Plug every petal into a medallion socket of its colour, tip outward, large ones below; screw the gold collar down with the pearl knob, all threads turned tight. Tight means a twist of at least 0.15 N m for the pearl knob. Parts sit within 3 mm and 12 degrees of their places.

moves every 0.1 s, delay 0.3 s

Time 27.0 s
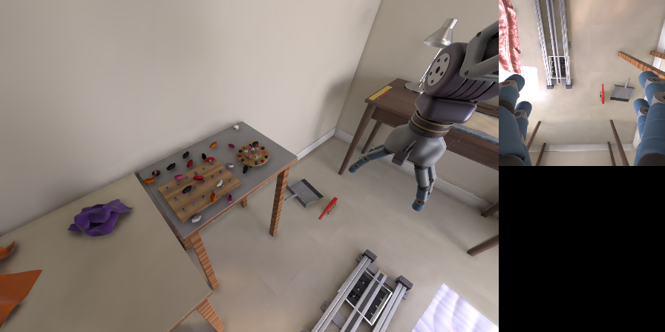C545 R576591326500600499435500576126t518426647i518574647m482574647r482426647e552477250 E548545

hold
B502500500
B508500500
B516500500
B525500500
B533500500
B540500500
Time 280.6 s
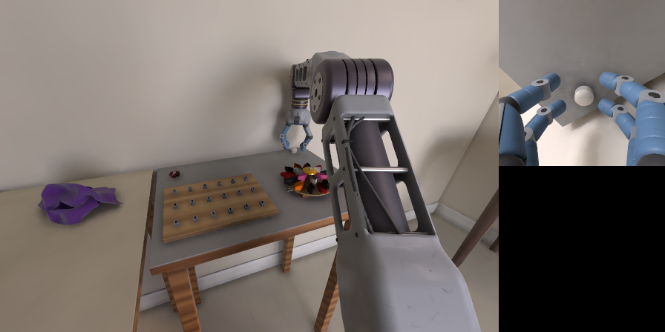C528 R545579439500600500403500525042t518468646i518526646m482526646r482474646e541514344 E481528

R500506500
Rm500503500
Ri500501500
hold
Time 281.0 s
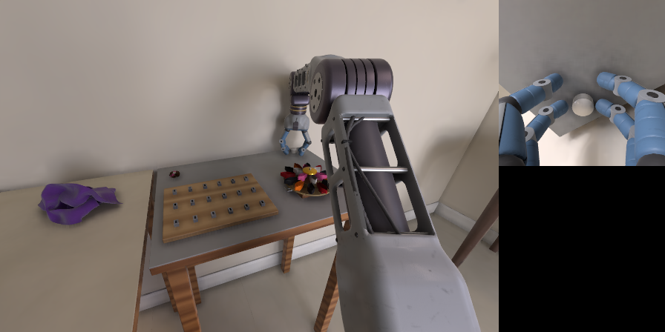C528 R545584439500600500403500525040t518472646i518527647m482527647r482473647e540515344 E481528

Rr500501500
Rt500503500i500496500m500496500r500504500
Rt500507500i500493500m500493500r500507500
Rt500510500i500490500m500490500r500510500
Rt500511500i500489500m500489500r500511500
Rt500502500i500495499m500495499r500505499
Rt500504498i500490496m500489496r500511496
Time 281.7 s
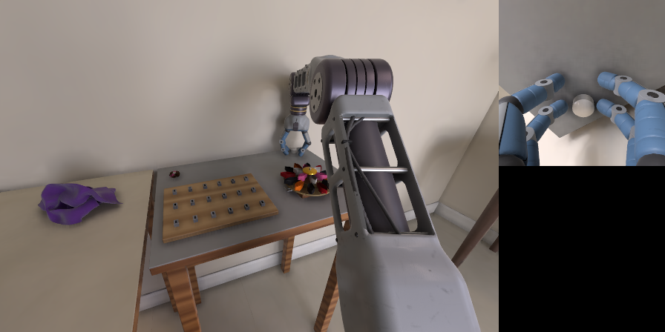C528 R545584439500600500403500525028t518478646i518522647m482522647r482478647e541515344 E481528

Rt500509495i500484492m500480491r500520491
Rt500513494i500481491m500476489r500524489
R500494498500499500500t500509496i500487494
R500485495500496500500t500504498i500494497
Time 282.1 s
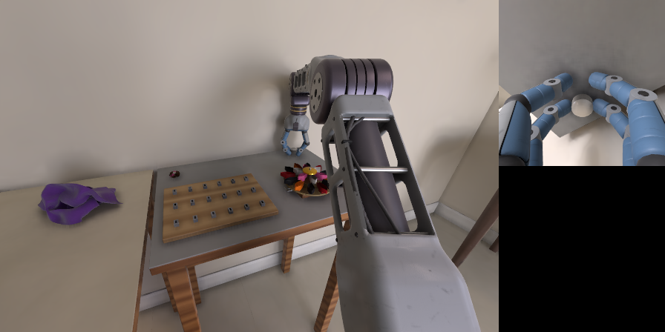C528 R545584439500600500403500525013t518484645i518513644m482520647r482481647e541515344 E481528

R501471481500487500500t500497501i500504502m500487495r500513495
R502460462500475500500t500490503i500514505m500498499r500503499
R503460447500465499500
R503472439499458499500t500497501i500505502m500492497r500508497
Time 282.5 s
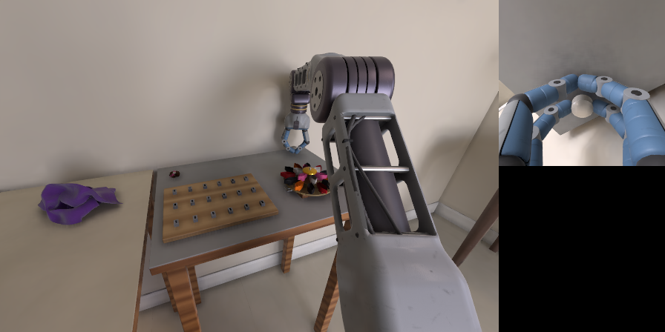C528 R545578435500600500401500516000t518490642i518503640m482519646r482481646e541511341 E481528

R503485437499455499500t500507497i500490496m500482493r500517493
R502494437499455500500t500513495i500482492m500476490r500524490
R501499438499455500500t500510496r500523490
R501500440499455499500i500493497
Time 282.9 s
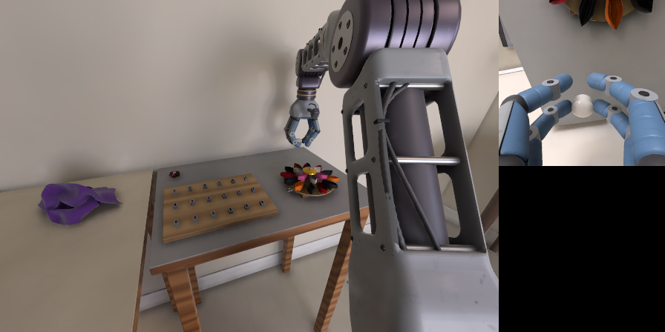C528 R546566414500600501406500467014t518483645i518514644m482520646r482481646e540490316 E481528

R500502451499462499500t500500501i500499500m500482493r500518493
R500503466499473500500t500493503i500509504m500492498r500508498
R500503481499485500500t500490504i500513505m500497500r500502500
R500501493t500495502i500508503m500492498r500507498
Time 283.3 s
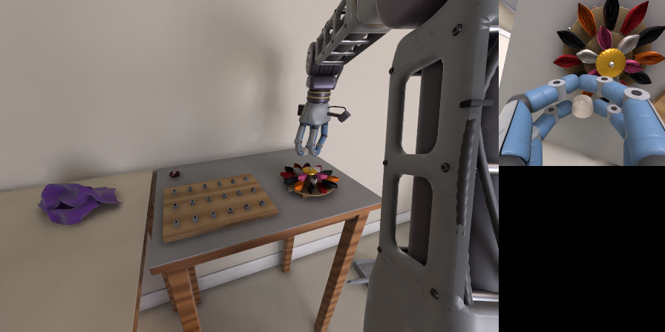C528 R546565386500600501450501413000t518491642i518503640m482519646r482482646e539480294 E481528

Rt500505498i500494497m500482493r500517493
R500500500500500500500t500512495i500484493m500476490r500524490
Rr500523490
Ri500492496
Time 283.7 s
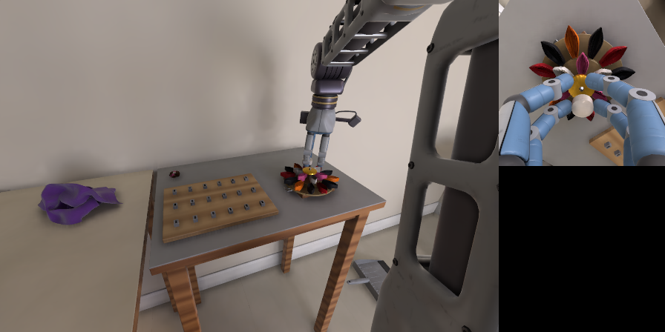C528 R546566381500600500462500408014t518483645i518513644m482520646r482481646e539479290 E481528

hold
R502501500t500499501i500502501m500484494r500516494
R508503498t500491503i500512504m500494498r500506498
R511504497t500490503i500514505m500497499r500502499
R507505498t500496501i500505502m500490497r500509497
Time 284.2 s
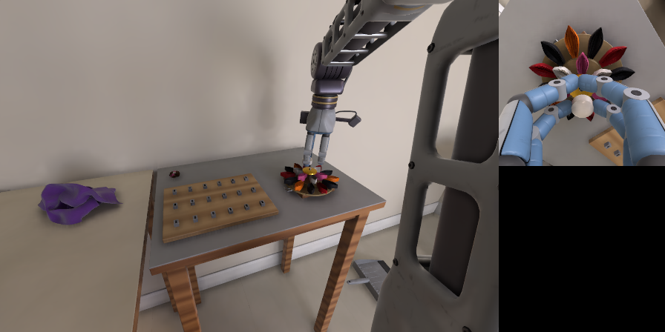C528 R546566381500600500462500407000t518491642i518503640m482519646r482482646e539479290 E481528

R502506499t500508497i500490496m500481493r500519493
R500506500t500513495i500483492m500476490r500524490
R500505500t500510496i500486494m500477490
R500504500t500504498i500494497
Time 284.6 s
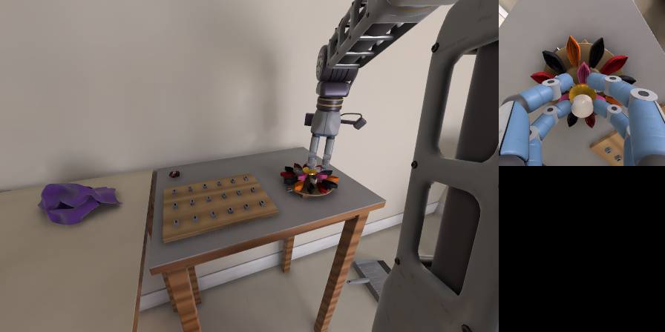C528 R549568380500600500462500407014t518483645i518513644m482519646r482480646e540479290 E481528

R501503500t500499501i500501501m500484494r500516494
R501502500t500492503i500511504m500494498r500506498
Rt500490503i500513505m500497499r500502499
Rt500496501i500505502m500490497r500509497
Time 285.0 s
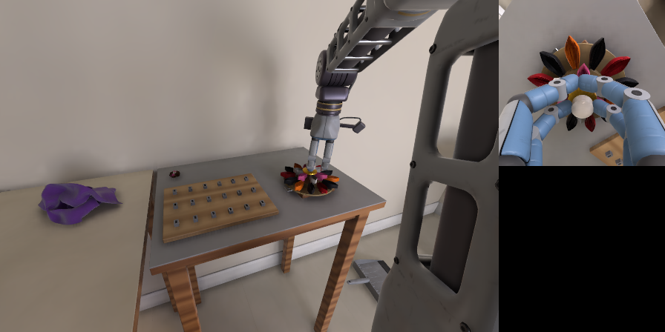C528 R549570380500600500462500407000t518491642i518503640m482519646r482482646e540479290 E481528

Rt500507497i500491496m500481493r500518493
Rt500512496i500484493m500476491r500523491
R500501498500507500500r500522491
R498501495500530500500i500493497
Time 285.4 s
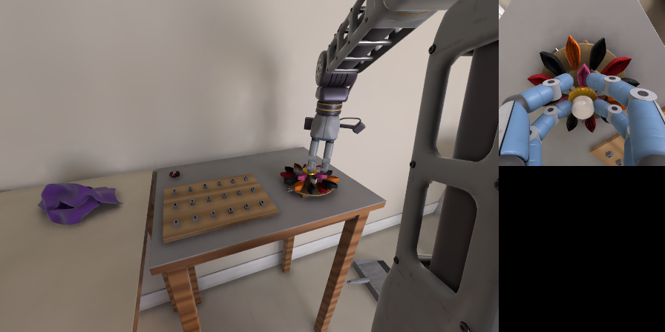C528 R549570380500600500462500407013t518484644i518513644m482520646r482481645e540479290 E481528

R495501493500550500500t500499500i500500501m500483494r500516494
R493501493500559501500t500493502i500510504m500493498r500506498
R492501494500560501500t500490503i500513505m500497499r500502500
R491501496500560501500t500496502i500506502m500491498r500508498
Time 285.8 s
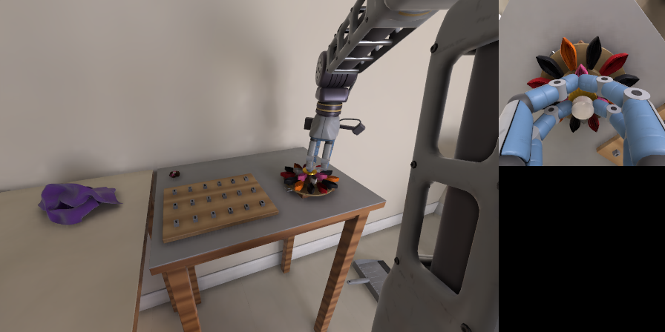C528 R548570379500600501437500422000t518491642i518503640m482519646r482482645e539478288 E481528

R490501498500560501500t500506498i500492496m500482493r500517494
R490501500499560501500t500512495i500484492m500476490r500523490
R490500503499560501500r500522491
R491500505500560501500i500493497
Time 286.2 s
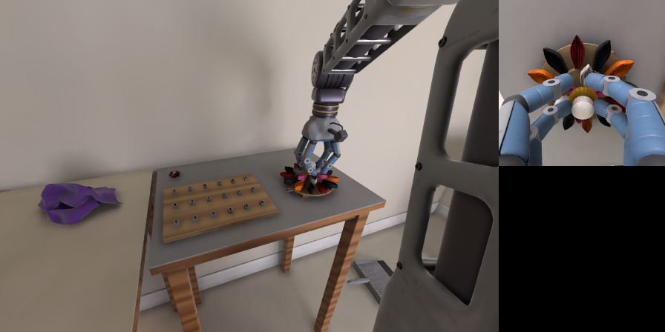C528 R545570377500600501400500498013t518484645i518512644m482520646r482481645e538478287 E481528

R493500506500560500500t500499500i500501501m500483494r500516494
R494500508500560501500t500493503i500510505m500493498r500506499
R496500509500560501500t500490504i500513505m500497499r500501500
R498500510500560501500t500496502i500506503m500491498r500507498
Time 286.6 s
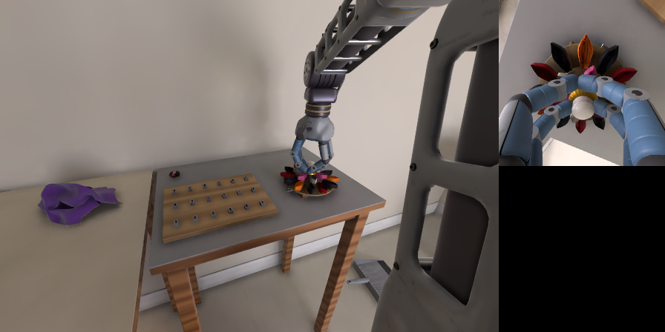C528 R541570378500600500435500576000t518491642i518503640m482519646r482482645e538479289 E481528

R501501510500560500500t500506497i500492496m500481493r500517493
R503501509500561500500t500512495i500484492m500476490r500522490
R505500508501561501500i500486493r500522491
R507500507501560501500t500504498i500493497
